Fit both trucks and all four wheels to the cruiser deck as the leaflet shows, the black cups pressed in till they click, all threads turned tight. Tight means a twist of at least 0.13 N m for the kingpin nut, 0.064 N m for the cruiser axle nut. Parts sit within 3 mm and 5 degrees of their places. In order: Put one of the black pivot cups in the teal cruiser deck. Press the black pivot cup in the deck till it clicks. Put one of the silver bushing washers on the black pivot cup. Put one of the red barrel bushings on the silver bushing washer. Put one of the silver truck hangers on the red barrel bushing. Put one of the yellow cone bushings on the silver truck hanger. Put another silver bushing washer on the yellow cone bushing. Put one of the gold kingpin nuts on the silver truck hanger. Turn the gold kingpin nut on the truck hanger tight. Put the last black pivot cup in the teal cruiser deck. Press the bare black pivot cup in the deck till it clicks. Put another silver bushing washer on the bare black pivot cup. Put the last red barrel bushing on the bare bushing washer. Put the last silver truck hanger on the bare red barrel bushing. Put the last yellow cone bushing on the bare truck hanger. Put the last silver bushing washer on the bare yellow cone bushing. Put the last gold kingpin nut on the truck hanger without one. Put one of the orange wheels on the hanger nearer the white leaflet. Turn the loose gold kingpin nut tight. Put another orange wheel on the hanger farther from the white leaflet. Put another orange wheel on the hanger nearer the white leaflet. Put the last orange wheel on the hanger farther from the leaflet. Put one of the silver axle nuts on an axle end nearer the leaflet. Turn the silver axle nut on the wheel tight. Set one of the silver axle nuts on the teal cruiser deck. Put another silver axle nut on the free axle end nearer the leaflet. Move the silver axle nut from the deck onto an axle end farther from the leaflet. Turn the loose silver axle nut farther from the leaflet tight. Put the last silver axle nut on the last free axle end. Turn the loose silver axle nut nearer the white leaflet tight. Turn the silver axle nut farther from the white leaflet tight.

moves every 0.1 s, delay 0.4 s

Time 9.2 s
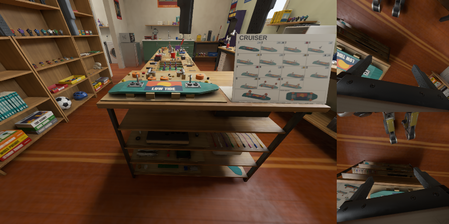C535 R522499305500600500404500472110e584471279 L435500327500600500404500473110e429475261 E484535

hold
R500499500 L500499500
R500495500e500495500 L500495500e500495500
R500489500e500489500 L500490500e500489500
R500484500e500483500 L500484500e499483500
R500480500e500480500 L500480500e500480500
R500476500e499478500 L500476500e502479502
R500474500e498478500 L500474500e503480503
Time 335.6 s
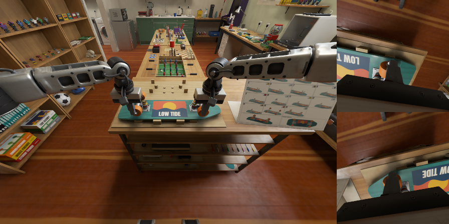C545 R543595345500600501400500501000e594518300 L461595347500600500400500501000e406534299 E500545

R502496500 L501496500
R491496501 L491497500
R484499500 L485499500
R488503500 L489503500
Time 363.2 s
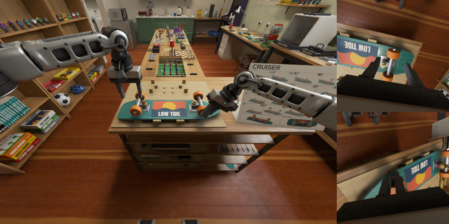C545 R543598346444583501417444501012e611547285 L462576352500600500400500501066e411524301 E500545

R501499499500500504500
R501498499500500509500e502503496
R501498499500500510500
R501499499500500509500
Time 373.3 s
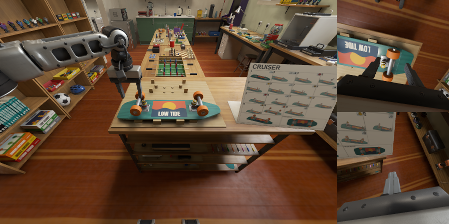C545 R685583306533578553594471483000e629532216 L462576353500600500400500501066e411524301 E500545

R505501500502502501500
R500500501
hold
B501500500
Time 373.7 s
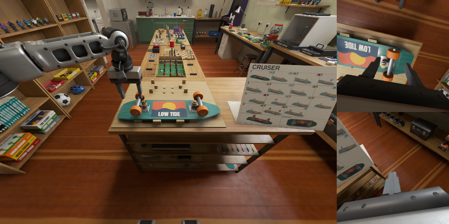C545 R705587298538571559585499447000e630535220 L462576352500600500400500501066e411524301 E500545

B508500500
B521500500
R500501502499500500500 B536500500
B548500500
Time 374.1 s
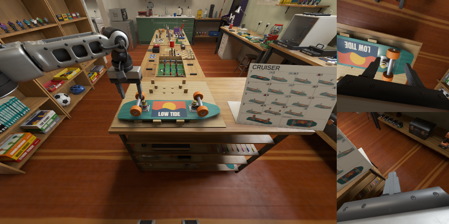C545 R707587298538570560584500445000e630535221 L462576352500600500400500501066e411524301 E500545

B556500500
B559500500
B558500500
B552500500
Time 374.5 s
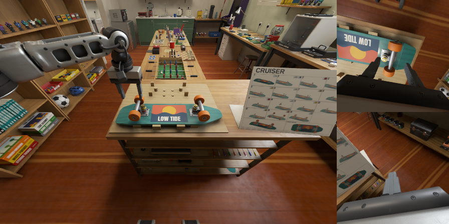C545 R707587298538571560584500446000e630535219 L462576353500600501400500501066e411524299 E500545

B543500500
B531500500
B517500500
hold
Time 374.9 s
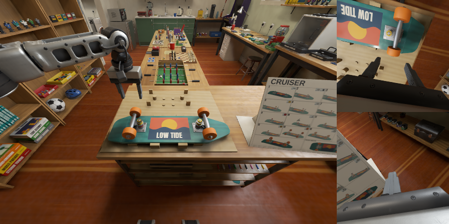C545 R707587298539571559584500446000e630535218 L462576352500600500400500501066e411524298 E500545

hold
hold
hold
hold
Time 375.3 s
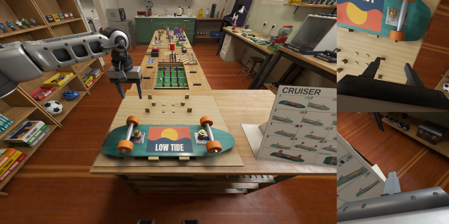C545 R707587298539571559584500445000e630535220 L462576352500600500400500501066e411524301 E500545

hold
hold
R504512509
R507523518
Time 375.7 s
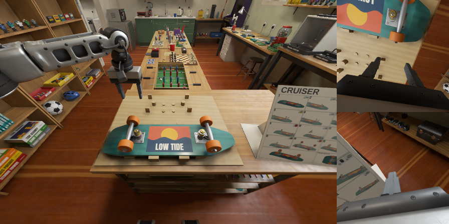C545 R707587298539571559584500445000e630535221 L462576352500600500400500501066e411524301 E500545

R507521518
R505514512
R504511508
R504511508
R501509508
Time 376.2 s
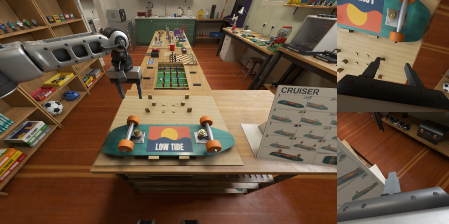C545 R708592302538571559584500446000e631535227 L462576353500600500400500501066e411524301 E500545

R493506505
R487502502
R487499502
R488499503
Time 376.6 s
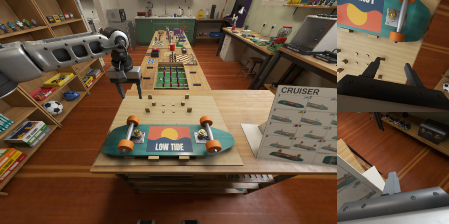C545 R710598306538571559584500446000e632534238 L462576353500600500400500501066e411524301 E500545

R488500504
R488499505
R488500504
R489500504
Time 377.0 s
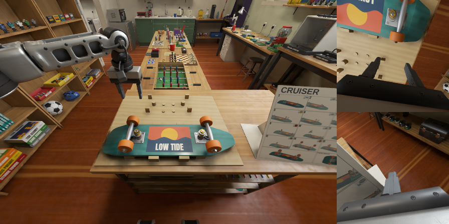C545 R706599308539571559584500445000e632535234 L462576353500600500400500501066e411524301 E500545

R489500503
R489500504
R493500503
R498498499
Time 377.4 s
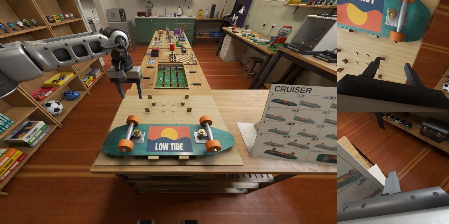C545 R701599310539571559584500446000e632535230 L462576352500600500400500501066e411524301 E500545

R504488487
R507478475
R501475468
R492476467
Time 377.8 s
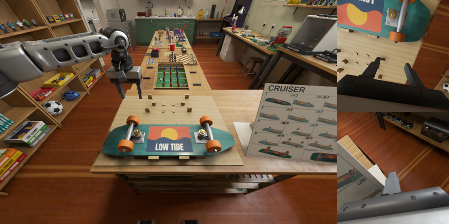C545 R697599311539571559584500445000e631534228 L462576352500600500400500501066e411524301 E500545

R488476467
R487477467
R486478467
R487479469500500500540
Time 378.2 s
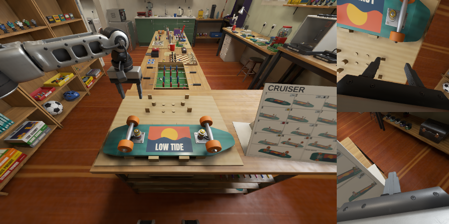C545 R698591302539571559584500445000e630535218 L462576353500600500400500501066e411524301 E500545

R492487481500500500540
R497496494500500501540
R500501501500500501520
hold
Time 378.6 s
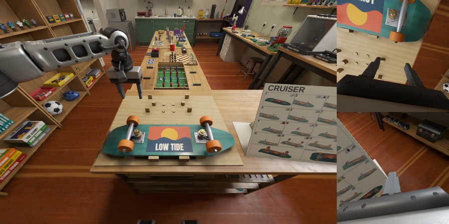C545 R692580286539571559584500445000e622532198 L462576352500600500400500501066e411524301 E500545

hold
hold
hold
R500500500
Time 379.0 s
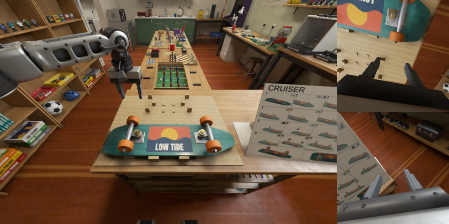C545 R691578282539571559584500445060e621531197 L462576352500600500400500501066e411524301 E500545

hold
R500499499
hold
hold
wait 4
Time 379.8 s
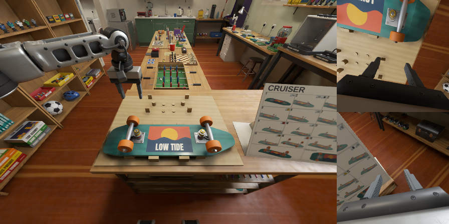C545 R691577282539571559584500445060e621531197 L462576352500600500400500501066e411524301 E500545

hold
hold
hold
hold
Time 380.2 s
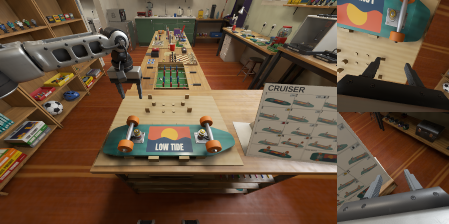C545 R691577282539571559584500445060e621531197 L462576352500600500400500501066e411524301 E500545

hold
hold
